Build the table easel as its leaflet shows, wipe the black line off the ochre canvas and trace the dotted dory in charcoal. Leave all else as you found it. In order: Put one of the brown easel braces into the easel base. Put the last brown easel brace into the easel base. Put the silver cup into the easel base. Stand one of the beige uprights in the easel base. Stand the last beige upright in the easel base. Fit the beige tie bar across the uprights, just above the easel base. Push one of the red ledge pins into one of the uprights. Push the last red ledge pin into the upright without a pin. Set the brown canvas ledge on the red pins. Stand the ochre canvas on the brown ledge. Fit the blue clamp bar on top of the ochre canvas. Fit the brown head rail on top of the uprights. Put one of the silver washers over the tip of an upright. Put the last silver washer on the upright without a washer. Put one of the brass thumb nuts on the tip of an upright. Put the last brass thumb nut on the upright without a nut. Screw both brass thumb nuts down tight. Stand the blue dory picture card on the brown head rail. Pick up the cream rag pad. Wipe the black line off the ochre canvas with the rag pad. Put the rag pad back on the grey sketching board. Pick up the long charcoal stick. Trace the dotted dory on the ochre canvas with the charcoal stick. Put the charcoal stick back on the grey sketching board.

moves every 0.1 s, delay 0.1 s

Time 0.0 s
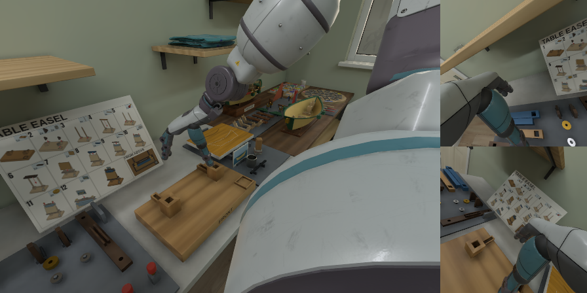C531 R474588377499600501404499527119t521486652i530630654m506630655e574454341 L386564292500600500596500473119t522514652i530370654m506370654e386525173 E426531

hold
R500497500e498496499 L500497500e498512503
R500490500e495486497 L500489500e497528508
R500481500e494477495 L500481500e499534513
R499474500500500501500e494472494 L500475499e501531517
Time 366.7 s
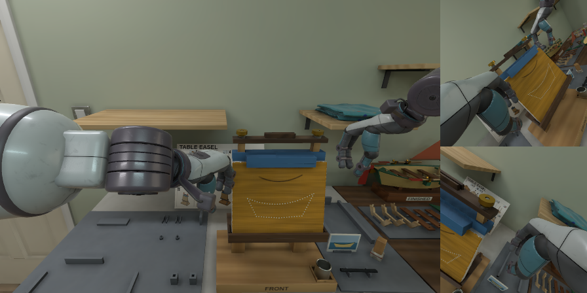C520 R596568381493600502492498600026t522535653i533581655m509581654e663536257 L498576351515592536450539422038t522471654i534413655m509412655e361531290 E500520

R513554502499505498500e503511495 L492554489503509496500e478544483
R512553503499504498500e502513498 L491555489502508495500e481545482
R511555504500503497500e501515500 L491555490502507494500e482546480
R511555504500502497500e500513501 L492555491502507494500e484544479
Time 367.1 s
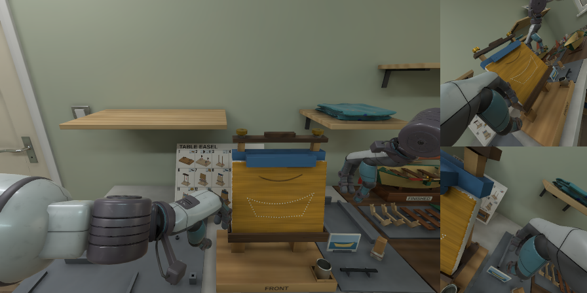C520 R601591382495600500499500600026t522535653i533581655m509581654e664541256 L496598347525589537444545431038t522471654i534413655m509412655e354549283 E500520

R511554504500502497500e500512503 L491554491503506495500e486542478
R510551504500502497500e499511504 L492551491503506495500e487539478
R508541503 L494541491502505496500
R506531502500500498500 L495531494501504497500
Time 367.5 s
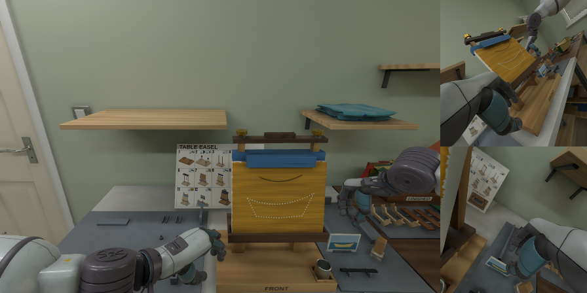C520 R605613383499600500502500600026t522535653i533581655m509581654e664546258 L493619343535586538441552438038t522471654i534413655m509413655e349565275 E500520

R504515501 L497516497
R501506500
hold
hold
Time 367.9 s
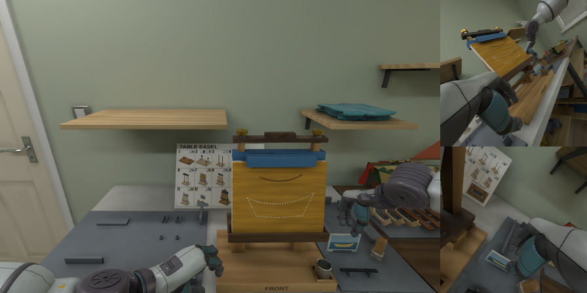C520 R607618384500600500502500600026t522535653i533581655m509581654e663547258 L492625342537585538441553440038t522471654i534413655m509413655e348569273 E500520

hold
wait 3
R498508500500501500500
R496517500
R496521500
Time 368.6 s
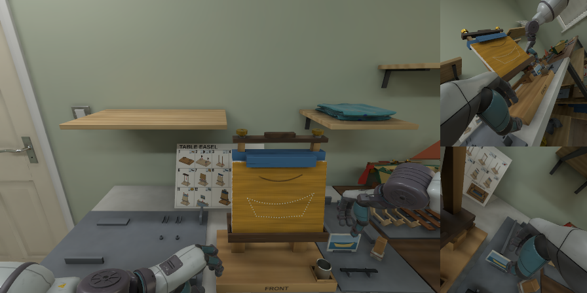C520 R606620384500600500503500600026t522535653i533581655m509581654e663548259 L492625342537585538441553439038t522471654i534413655m509413655e348569273 E500520

R497518501
R499516500
R500515500
R500509500
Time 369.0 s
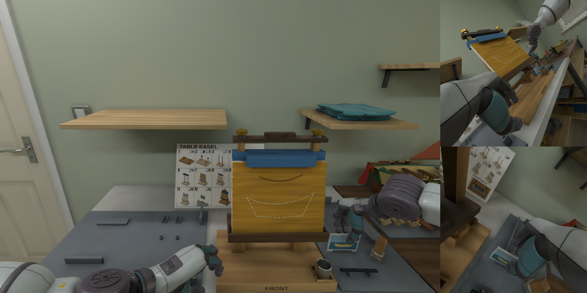C520 R605628384500600500503500600026t522535653i533581655m509581654e662550260 L492625342537585538441553439038t522471654i534413655m509413655e348569273 E500520

R500503500
hold
Rt500503500i500497500m500498500
Rt500506500i500494500m500495500
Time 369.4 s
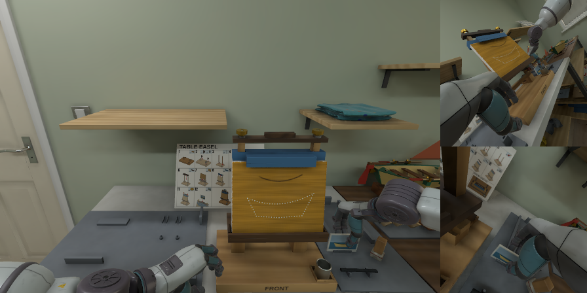C520 R605629384500600500503500600025t522535653i533581655m509581654e662551260 L492625342537585538441553439038t522471654i534413655m509413655e348569273 E500520

Rt500506500i500494500
Rt500506500i500493500m500495500
Rt500505500i500494500m500495500
Rt500505500i500493500m500495500
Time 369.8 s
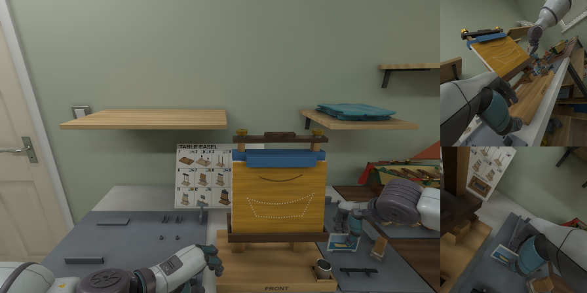C520 R605629384500600500503500600011t522542654i533573655m509575655e662551260 L492625342537585538441553439038t522471654i534413655m509413655e348569273 E500520

Rt500505500i500493500m500495500
Rt500505500i500493499m500495500
Rt499505500m500495500
Rt499500499i500498499m500495500
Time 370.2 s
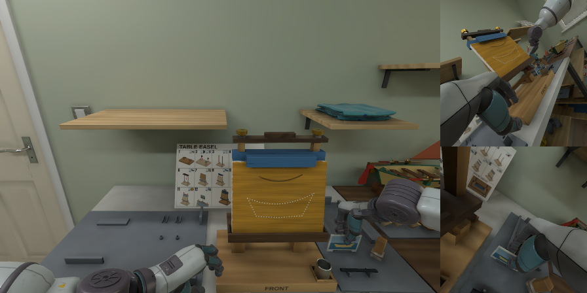C520 R605629384500600500503500600001t522546654i534567655m509569655e662551260 L492625342537585538441553439038t522471654i534413655m509413655e348569273 E500520

Rt500505498i499496498m500499499
Rt501512496i498493498m500497498
Rt502519494i498491497m499495497
Rt502520493i498489496m499493496
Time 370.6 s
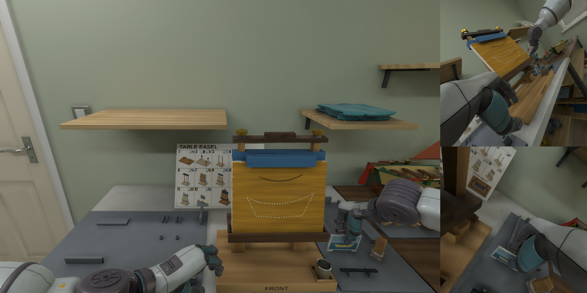C520 R605629384500600500503500600000t522547653i534567655m509568654e662551260 L492625342537585538441553439038t522471654i534413655m509413655e348569273 E500520

hold
Ri497489496
Rm500494497
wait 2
R500489500e500493500
R500479499
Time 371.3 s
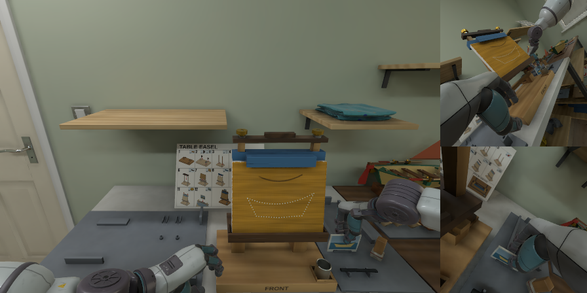C520 R605629384500600500503500600000t522548653i534566655m509567654e662550260 L492625342537585538441553439038t522471654i534413655m509413655e348569273 E500520

R499470498
R497470495
R493465490
R489462483
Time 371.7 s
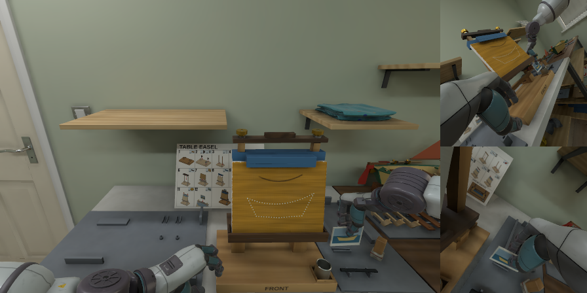C520 R604617383500600501503499600000t521548653i534566655m509568654e664547258 L492625342537585538441553439038t522471654i534413655m509413655e348569273 E500520

R486457478501500500500e505488487
R484455474
R483454473501500499500
R483455473
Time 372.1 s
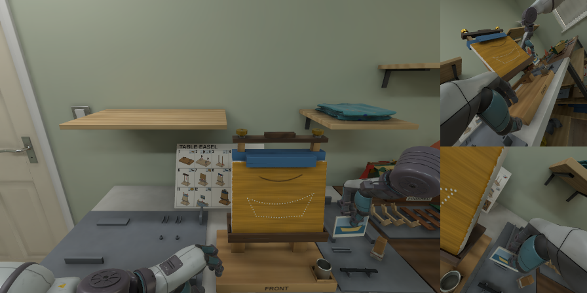C520 R599600373501600502503498600000t521548653i534566655m509568654e666543251 L492625342537585538441553439038t522471654i534413655m509413655e348569273 E500520

R482455474500500500500
R483455474500500500500
R482454476e501488495
R481453478501500500500e498485500
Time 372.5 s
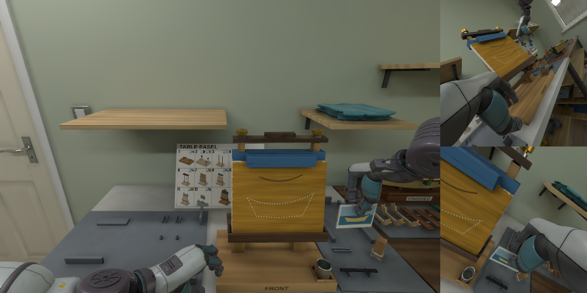C520 R592581362501600504503496600000t521548653i534566655m509568654e667539247 L492625342537585538441553439038t522471654i534413655m509413655e348569273 E500520

R479451482e497483504
R479451487501500500500
R478450492501500500500
R478450496501500501500
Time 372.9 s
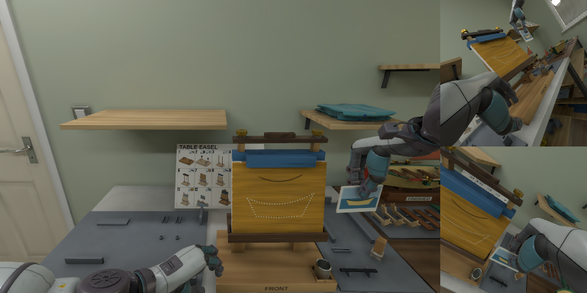C520 R583561355501600506503494600000t521548653i534566655m509568654e665533250 L492625342537585538441553439038t522471654i534413655m509413655e348569273 E500520

R477450500501500501500e490477518
R477451503501499501500e487474520
R476451506502499501500e484473522
R476451509502499501500 L500500500
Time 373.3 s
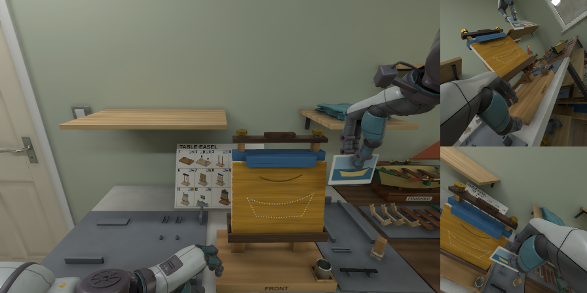C520 R574541355500600508502492600000t521548653i534566655m509568654e660523259 L492625342537585538441553439038t522471654i534413655m509413655e348569273 E500520

R475453511502499501500t503517494
R473455514
R469463520500499501500e473472530
R464470527498499500500e468472534
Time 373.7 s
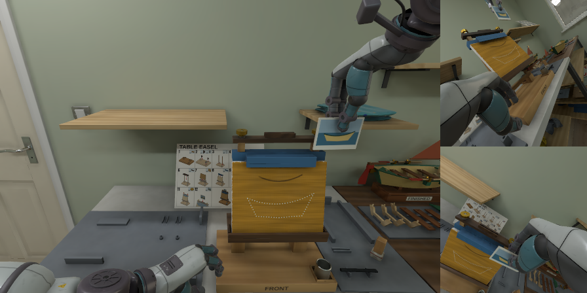C520 R563521360498599510501490599000t522548653i534566655m509568654e651512270 L492625342537585538441553439038t522471654i534413655m509413655e348569273 E500520

R461481532497499499500e462474538
R459490535496499499500e460479539
R463496534496499499500e462484535
R468502530496499499500e466489530
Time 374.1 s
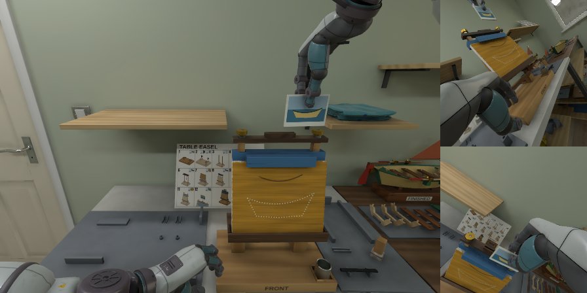C520 R547514373499600504500496600000t522548653i534566655m509568654e635503285 L492625342537585538441553439038t522471654i534413655m509413655e348569273 E500520

R481511519498500499500
R492515508
R500511501
hold
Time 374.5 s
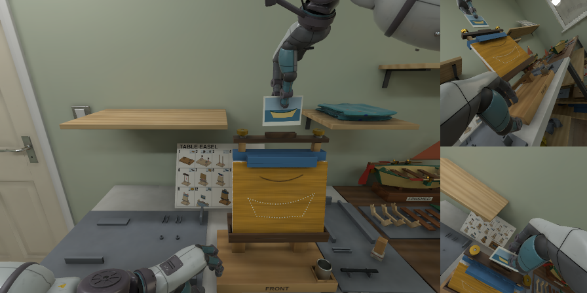C520 R540518380500600501500499600000t522548653i534566655m509568654e630503290 L492625342537585538441553439038t522471654i534413655m509413655e348569273 E500520

R501500499500500500500
hold
hold
hold
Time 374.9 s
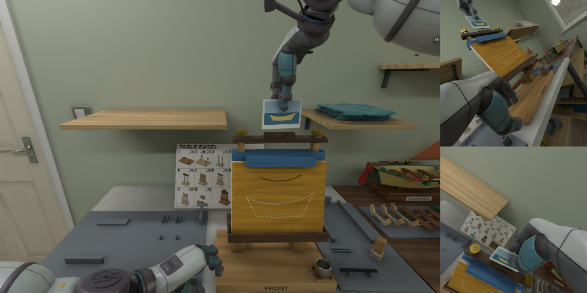C520 R540519380500600501500499600000t522548653i534566655m509568654e630503290 L492625342537585538441553439038t522471654i534413655m509413655e348569273 E500520

hold
hold
hold
hold
